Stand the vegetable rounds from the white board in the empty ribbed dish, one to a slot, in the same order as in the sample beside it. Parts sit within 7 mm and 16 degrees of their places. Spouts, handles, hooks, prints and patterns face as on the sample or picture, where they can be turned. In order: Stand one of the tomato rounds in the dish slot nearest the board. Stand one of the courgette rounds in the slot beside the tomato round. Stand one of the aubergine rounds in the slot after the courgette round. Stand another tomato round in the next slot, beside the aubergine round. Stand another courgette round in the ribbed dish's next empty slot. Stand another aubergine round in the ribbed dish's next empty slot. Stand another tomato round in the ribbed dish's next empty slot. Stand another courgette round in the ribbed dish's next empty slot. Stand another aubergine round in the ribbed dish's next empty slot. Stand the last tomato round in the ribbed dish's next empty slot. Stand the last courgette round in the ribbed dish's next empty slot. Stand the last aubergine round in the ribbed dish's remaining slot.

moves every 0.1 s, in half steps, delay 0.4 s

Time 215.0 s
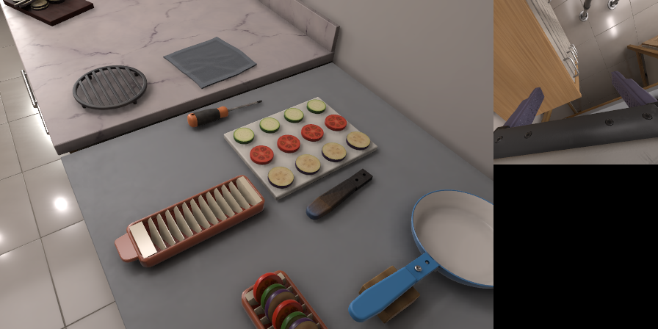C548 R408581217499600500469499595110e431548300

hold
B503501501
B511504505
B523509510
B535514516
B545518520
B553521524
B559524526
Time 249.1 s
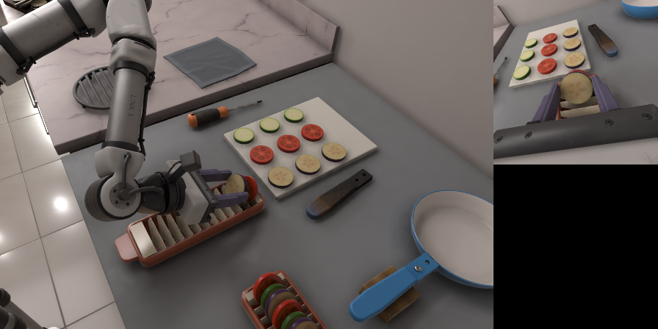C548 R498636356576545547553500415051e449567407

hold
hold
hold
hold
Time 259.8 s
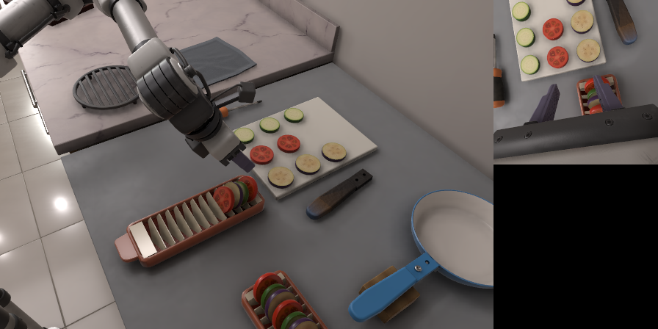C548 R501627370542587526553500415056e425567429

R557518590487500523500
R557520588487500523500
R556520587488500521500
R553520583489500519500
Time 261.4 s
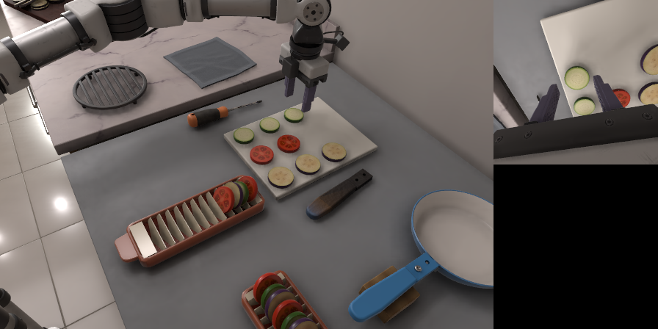C548 R533636421500600500553500415056e442581418

hold
hold
R500500500500500500488
hold
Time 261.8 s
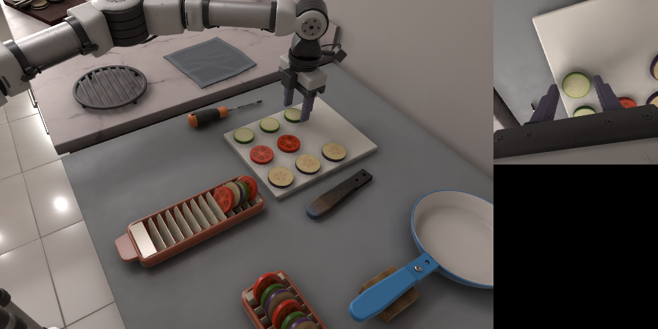C548 R533644421500600500553500415056e442585419

hold
hold
hold
hold
R500490500501500498500
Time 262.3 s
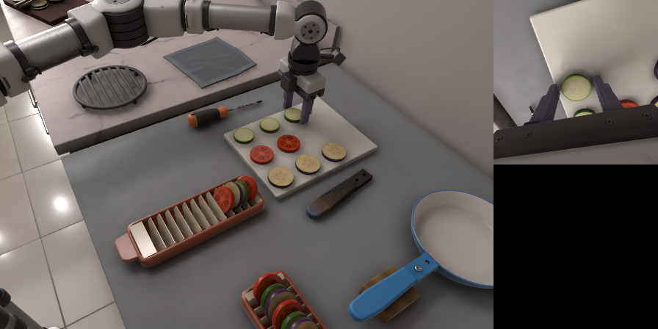C548 R533644421500600500553500415047e442585419

R498476499504500495500
R491460491507500490500
R480452481509500486500
R460460463508500484500
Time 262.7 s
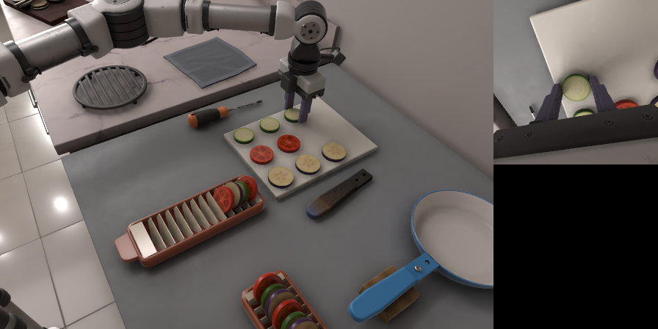C548 R533644421501600500553500415045e442585419

R440476444510500485500
R429486435510500485500
R425488430510500485500
R425488430510500485500e441486529
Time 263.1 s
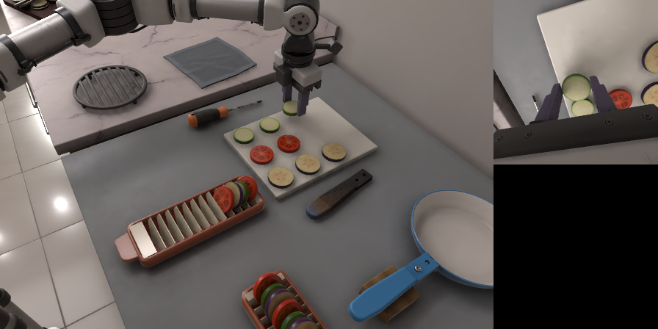C548 R530636418508600505553500415045e437580423

R426488428510502485500e449484522
R426488428510500485500
R424488428510500485500
R426488428508500484500
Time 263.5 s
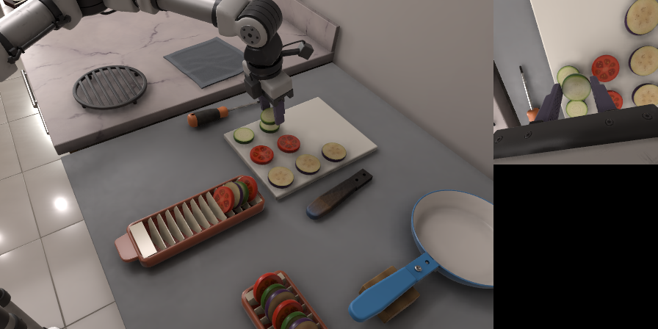C548 R513633403521597514553500415045e420574433

R427488431508500484500
R430490433510500485500
R437490438509500486500
R453492455507500490500
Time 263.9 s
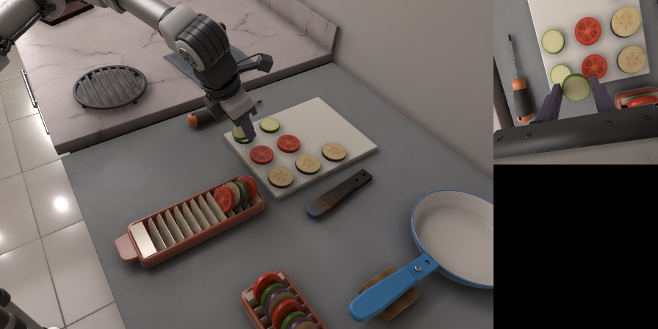C548 R498630388533592520553500415045e412569436

R469496472503500495500
R486498487501500498500
hold
hold
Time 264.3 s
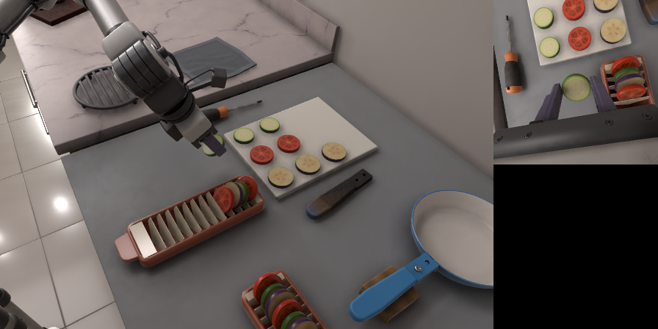C548 R485628376541588525553500415045e410566435

hold
R503502493502500496500
R508502484506500492500
R516504468512500484500
R524506456516500477500
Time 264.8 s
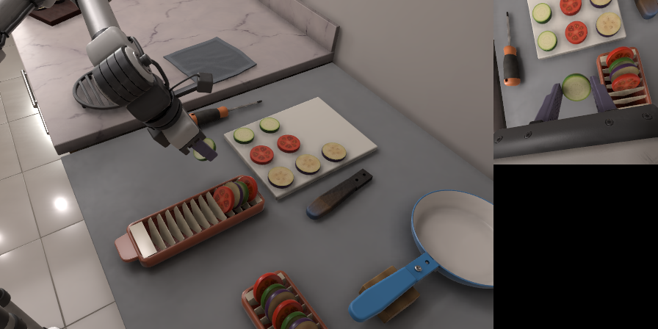C548 R483627374543587526553500415045e411564434

R529508445516500472500
R531506441517500468500
R528506442519500469500
R523508447518500473500
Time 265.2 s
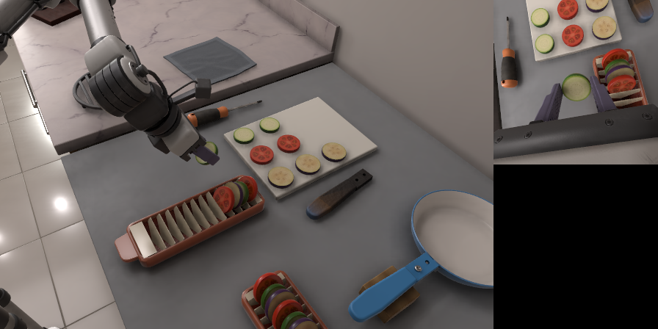C548 R485628369549581531553501415045e421563430

R513516460511500481500
R502526472506500487500
R493532483
R486534487
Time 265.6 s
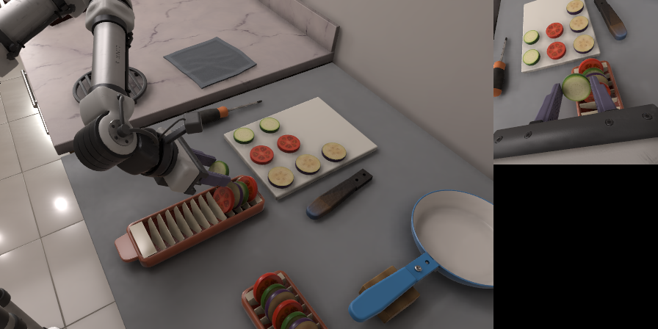C548 R491630358565564541553501415045e440563416

R485530490e517512484
R486526491500502500507e513500486
R491514496e508496488
R496506498
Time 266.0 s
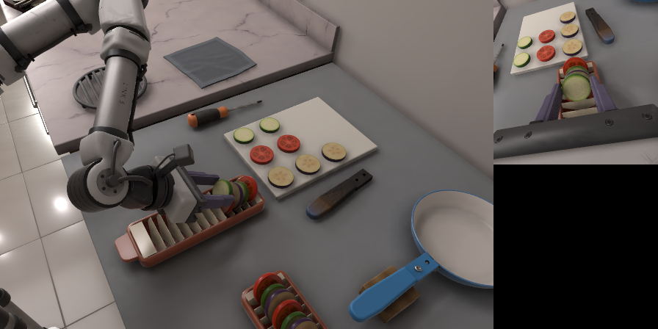C548 R491635352570557544553500415045e448567410

hold
hold
hold
R495492497498498504500
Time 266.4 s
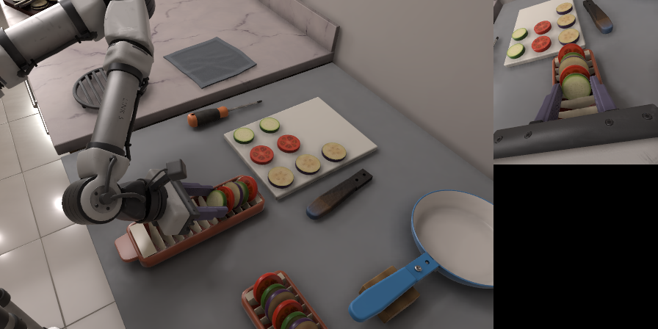C548 R489639351570557543552500415052e449567407

R487484494496500509500
R485468490489500517500
R486454491486500524509
R498450499485500526500
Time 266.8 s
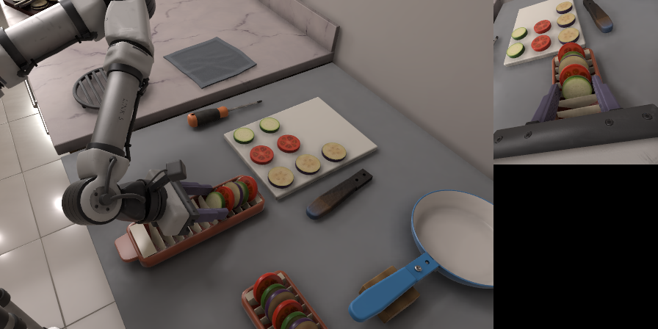C548 R489639351569558543553500415052e449567407

R514458509483500525500
R542474527483500525500
R568488544484500523500
R585498554487500523500
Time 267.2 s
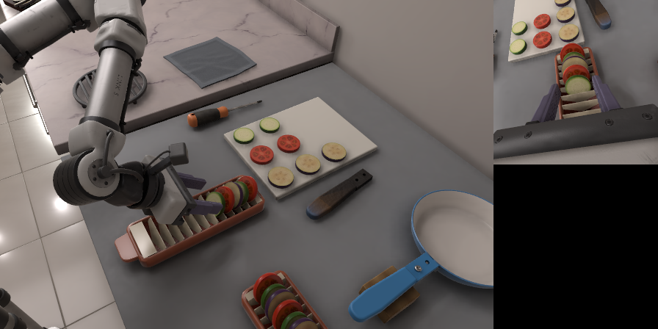C548 R486631349560571537553501415052e443563413

R589500554487500523500
R589500554486500524500
R588502556484500523500
R588506556485500522500
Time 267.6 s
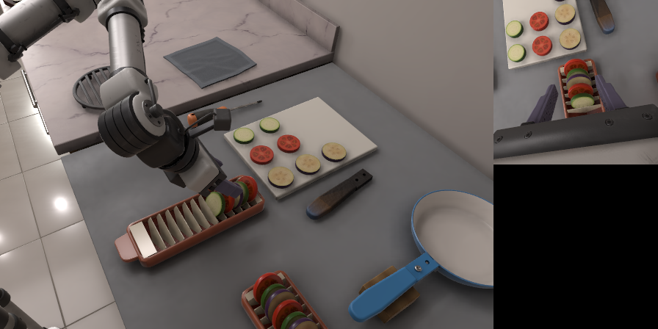C548 R499627357546584529553500415061e435565421

R588510556485500522500
R587516553487500523500
R587520553487500523500
R587520553487500523500
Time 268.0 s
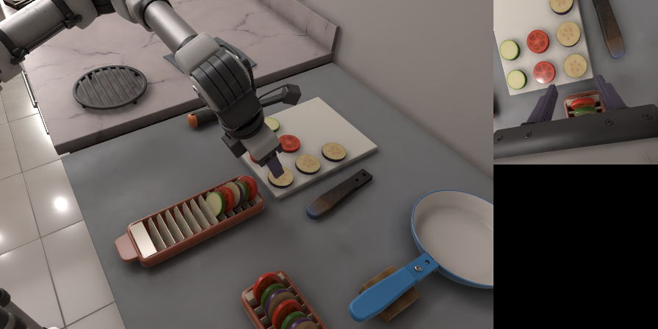C548 R517628369530593519553500415061e436570422

R586520553488500521500
R578520546489500519500
R568518539490500515500
R550514531494500513500
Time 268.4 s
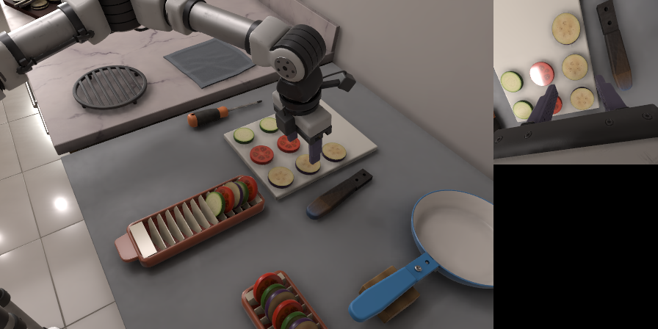C548 R536631380514599509553500415061e446576414

R534508521496500509500
R519504511
R509502504
R502500501502500501500
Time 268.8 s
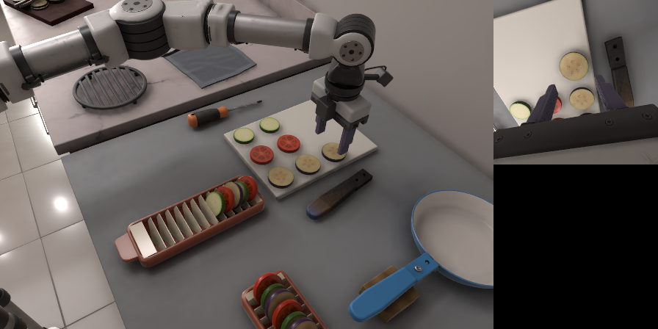C548 R550635389502600501553500415061e459581398

hold
R501500498
hold
hold
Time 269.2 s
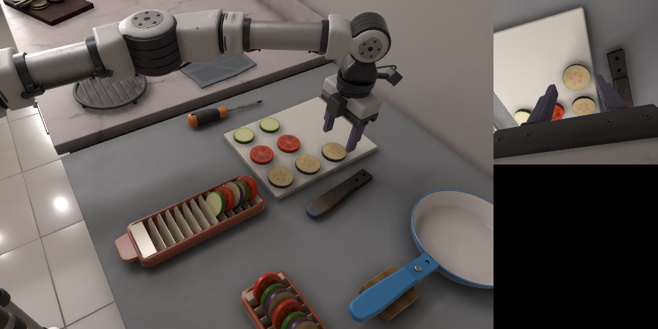C548 R552636390500600500553500415061e462582391

R500512500
R502530501
R502542501
R502544501
R500532500
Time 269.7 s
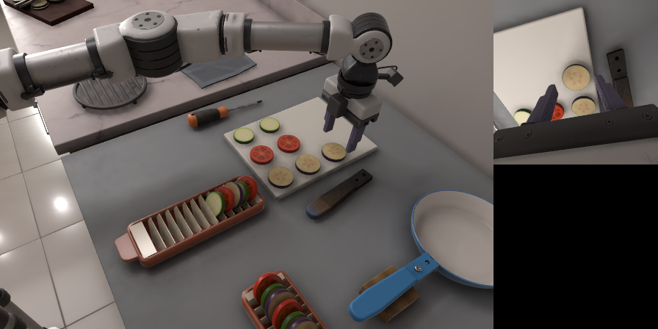C548 R552636390500600500553500415061e462582391

R500514500
hold
R500500500500500500488
hold
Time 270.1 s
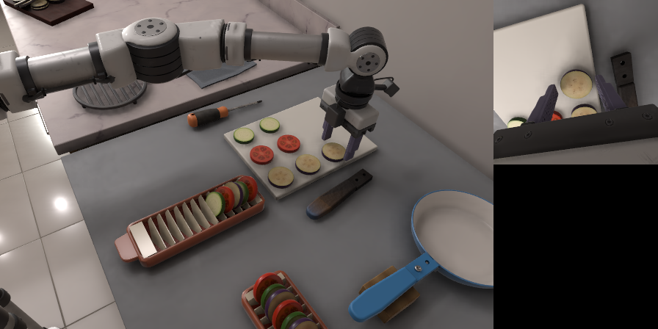C548 R553644390499600500553501415061e463586391

hold
hold
hold
hold
hold
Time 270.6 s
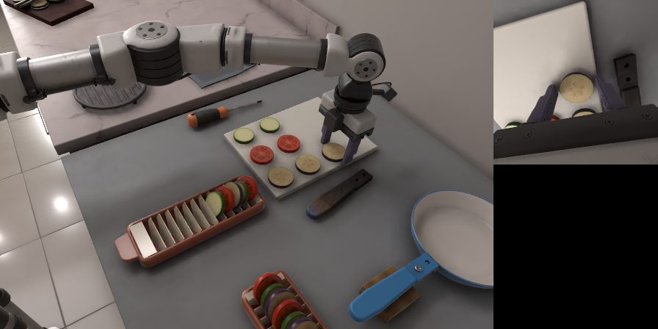C548 R553645390499600500553501415061e463586391

hold
R500488500502500496500
R498474499503500493500
R488458497506500487500
R472452493510500485500
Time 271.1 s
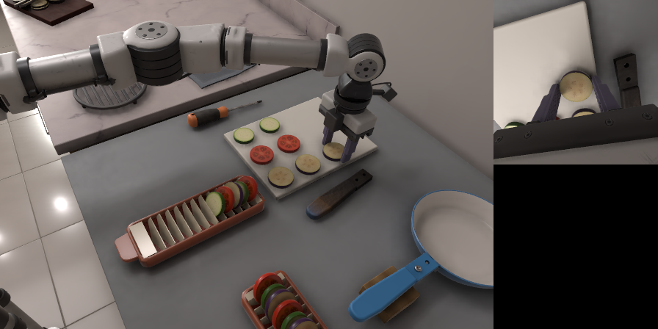C548 R553645390499600500553501415051e463586391

R450462489511500481500
R433476483512500479500
R417486478513500477500
R407486473516500477500e421476575
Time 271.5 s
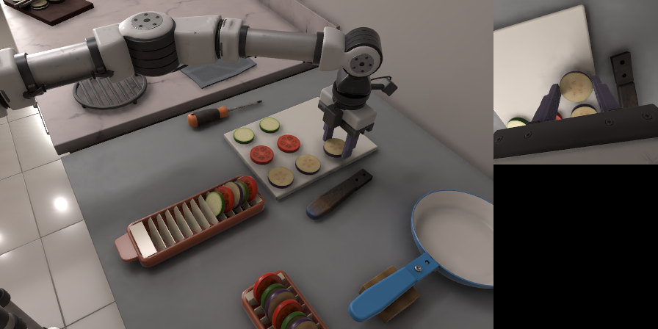C548 R551639390506600504553500415051e457581401

R399486471517500475500
R396484472516502472500
R396484472516502472500
R396486472517500475500
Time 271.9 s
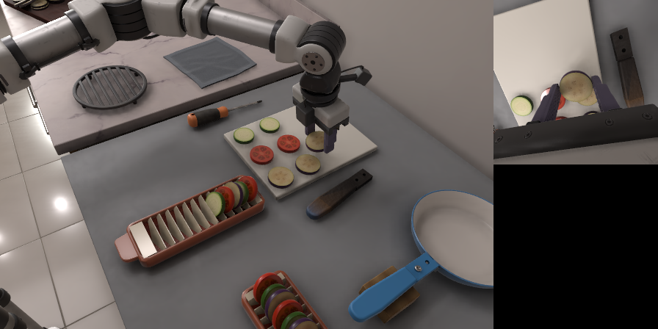C548 R539634387519597512553500415051e445577416

R400486472517500475500
R408488473516500477500
R426490479511500481500
R451494487508500488500
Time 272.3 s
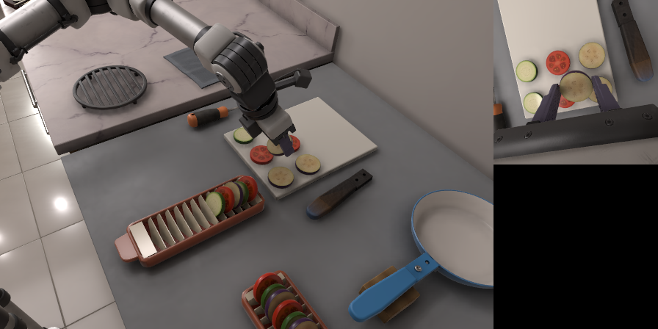C548 R514630380540588524553499415051e425569429

R475496492505500494500
hold
R498500499
hold
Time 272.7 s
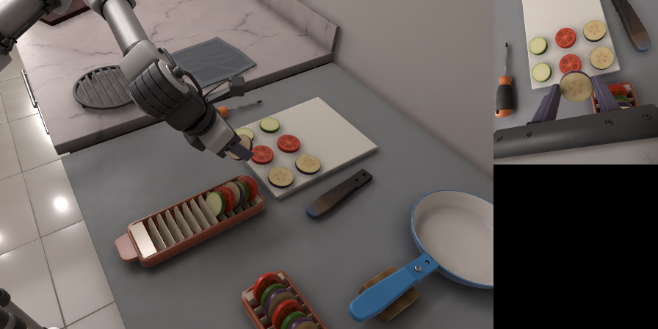C548 R498628375552579532553499415051e419565431

hold
B497502500
B487510500
B473519500
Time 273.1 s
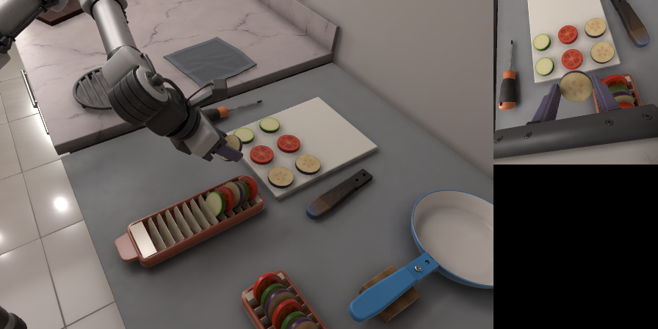C548 R495627375555577534553500415051e419564431

B463526501
B461527501
B468524501
B480515500
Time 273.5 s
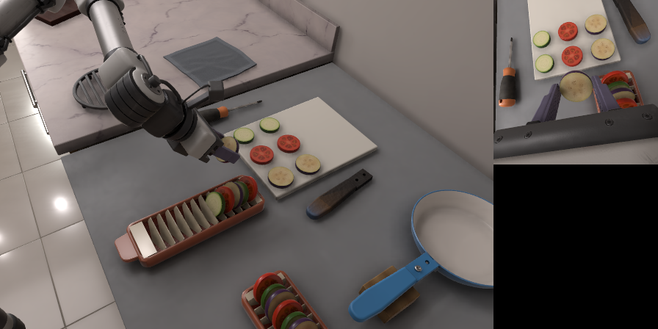C548 R489628373554577534553500415051e413564429

hold
hold
hold
hold
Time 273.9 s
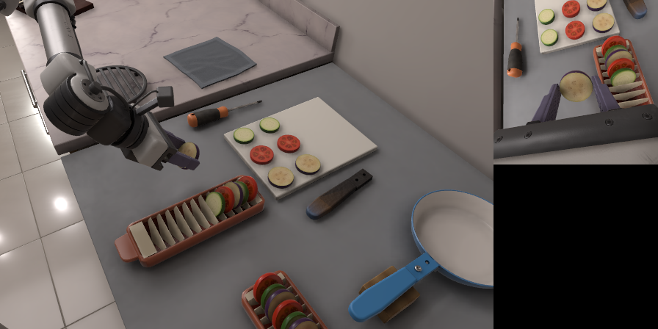C548 R473627368555577534553500415051e399564425

hold
hold
hold
R508502493502500496500
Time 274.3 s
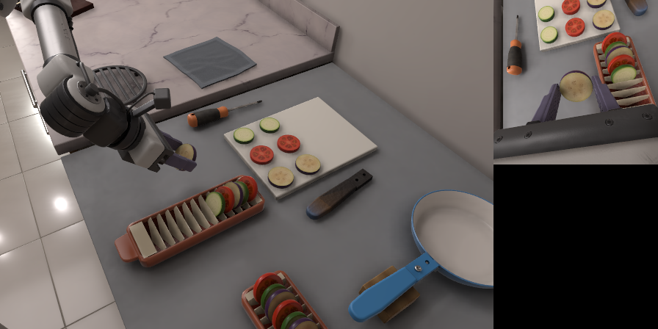C548 R473628368554577534553500415051e397564425

R519502480503500493500
R538504463509500486500
R551508449512500479500
R557510441514500476500
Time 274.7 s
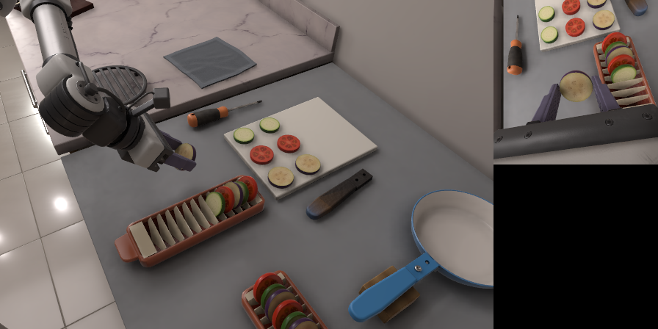C548 R473628368555577534553500415051e397564425

R557510443513500477500
R541514453511500483500
R521522466508500488500
R502530479
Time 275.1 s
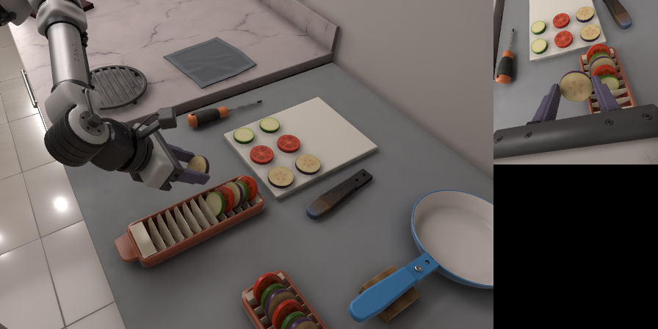C548 R483629358564566540553500415051e413566415

R489534486
R485532490
R484526492500500500508e509510495
R491516496e505502494
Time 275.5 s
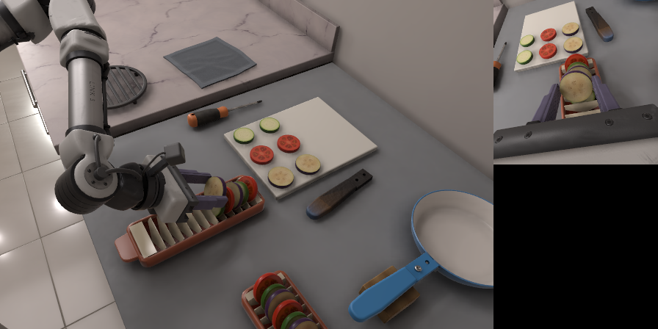C548 R489634351569557543553500415051e423570407

R496506498
hold
hold
hold
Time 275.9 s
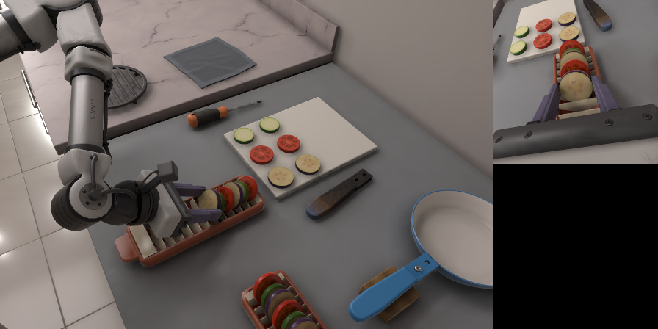C548 R486639349570557543553500415052e425573405

R495494497498500504500
R488484492494500508500
R485466490489500517500
R484454492486500524500
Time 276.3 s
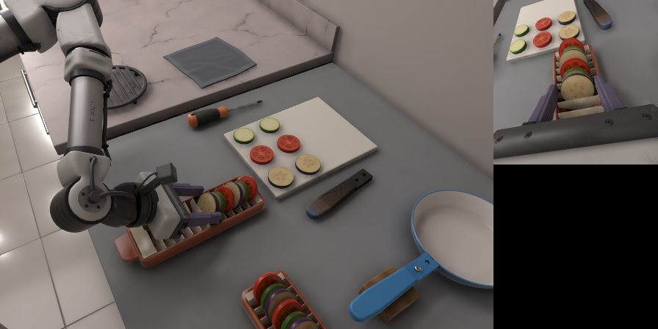C548 R486639349570557544553500415059e425573405

R495452502483500525500
R511458514482500527500
R535474537482500527500
R554488559482500527500
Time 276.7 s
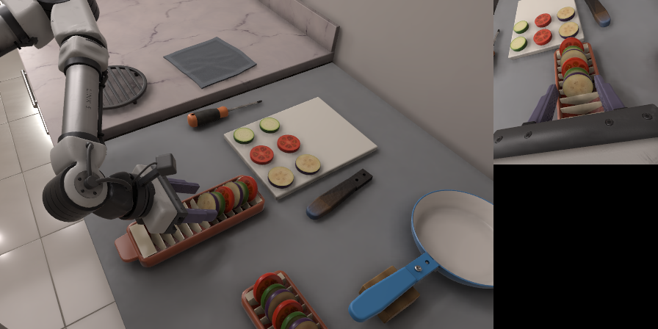C548 R483633347563567539553500415059e422570408

R566498574482500527500
R572500577482500527500
R572504577485502526500
R572508577485502526500
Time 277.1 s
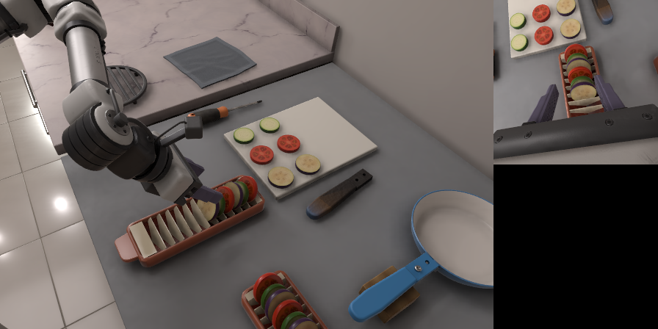C548 R489627354548582530553500415059e415569414

R570512576483500525500
R570518576482500527500
R570522576485500526500
R569524573485500526500
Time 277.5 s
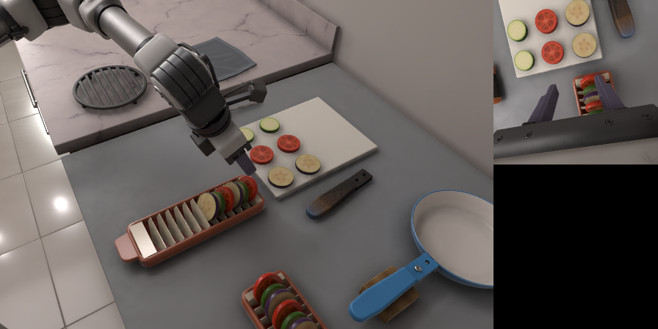C548 R504628370531593519552500415059e415574415

R562522565487500523500
R552520554489500519500
R540516542491500514500
R528510529496500509500
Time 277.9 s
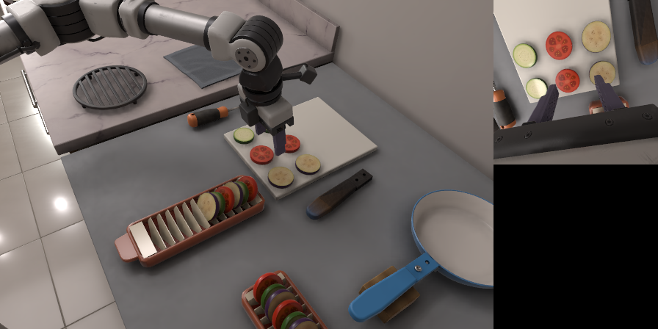C548 R519632386512599507553500415059e425579407

R515506516499500506500
R505502507
hold
hold
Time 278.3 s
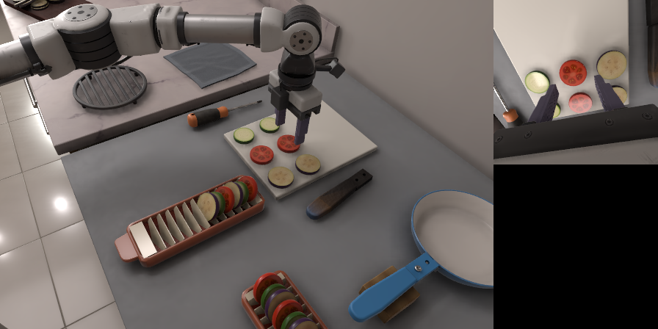C548 R527635395501600500553499415059e437582392

R500502500
R500518500
R500536500
R502544501
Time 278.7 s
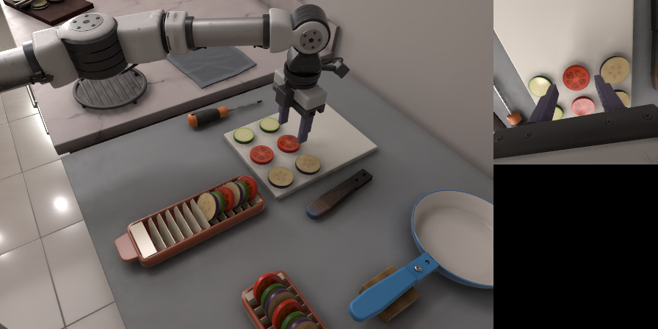C548 R528636396499600500552500415059e438582389

R502540501
R501524498
hold
hold
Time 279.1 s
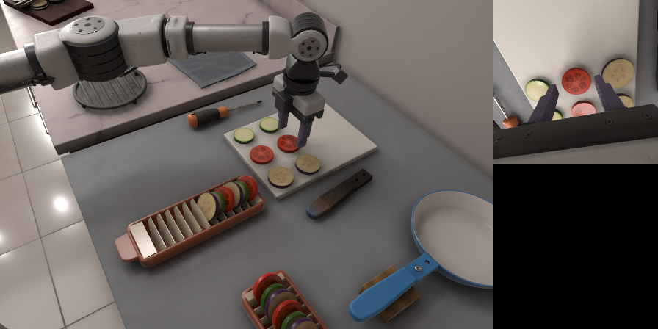C548 R528640396500600500553500415059e438584389

R500500500500500500485
R500502500
hold
hold
hold
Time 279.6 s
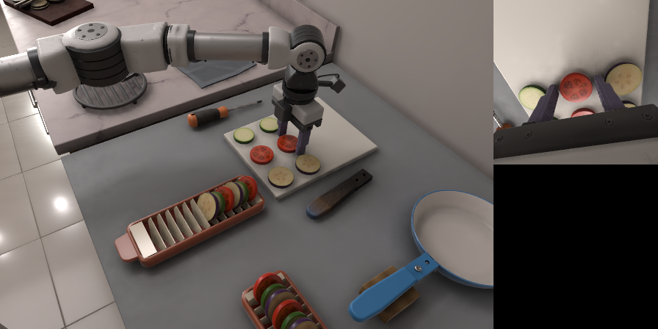C548 R528645396500600500553500415059e438587390

hold
hold
hold
hold
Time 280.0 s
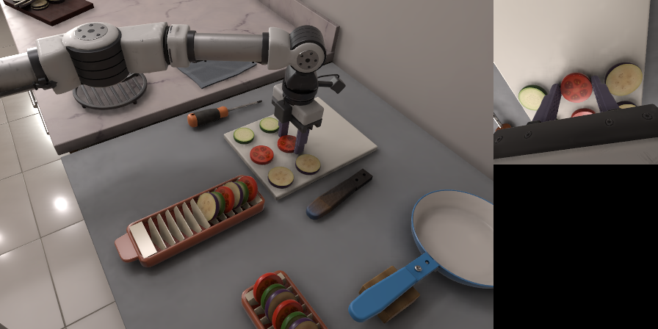C548 R528645396500600500553500415047e438587390

R500488500502500496500
R498476499503500493500
R491460496505500489500
R480452490509500486500
